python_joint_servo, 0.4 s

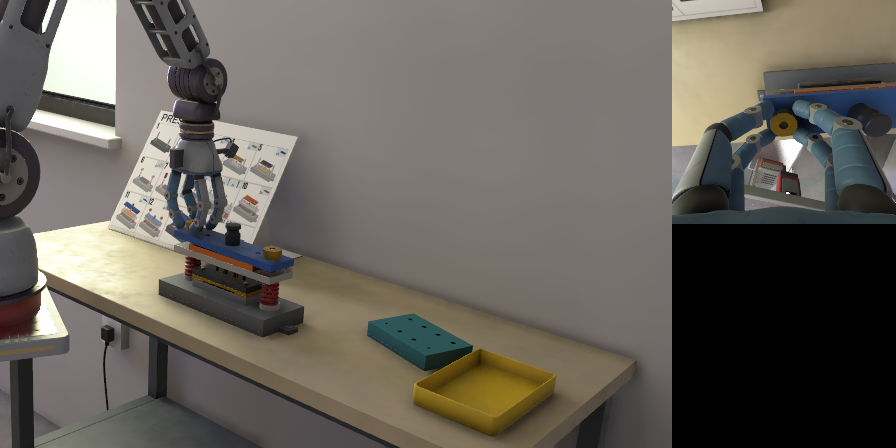R joints -26 15 129 -1 34 95, 654 173 937, 2 0 -100, 37 -93 1, 20, tips 19 -18 147, 18 18 147, -18 18 147, -18 -19 147. Torso joints 395. Camera 214 -1160 1308, 46 85 -25, 89 -46 8
arm.servo_j([-0.447, 0.268, 2.258, -0.012, 0.599, 1.653])
arm.gripper.move(0.020)
arm.move_thumb(0.019, -0.018, 0.147)
arm.move_index(0.018, 0.018, 0.147)
arm.move_middle(-0.018, 0.018, 0.147)
arm.move_ring(-0.018, -0.019, 0.147)
torso.move(0.395)

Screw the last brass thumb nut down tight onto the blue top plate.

arm.servo_j([-0.439, 0.267, 2.259, 0.012, 0.597, 0.760])
arm.move_thumb(0.019, -0.019, 0.147)
arm.move_ring(-0.018, -0.018, 0.147)
